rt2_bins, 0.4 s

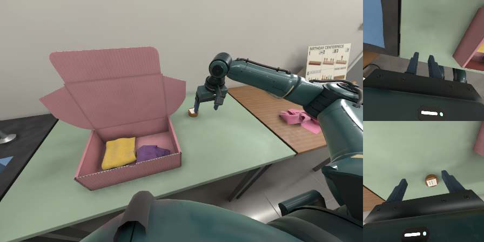R 513 -256 907, 22 0 -97, 0 100 0, 88. L 368 385 956, -1 0 -100, 0 -100 0, 25. Base. Head -16 42. Camera 110 -23 1237, 72 -20 -67, -27 -96 0

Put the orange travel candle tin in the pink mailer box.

0 189 142 100 128 128 128 50 128 128 128 128 128 128 197 128 128 128 128 128
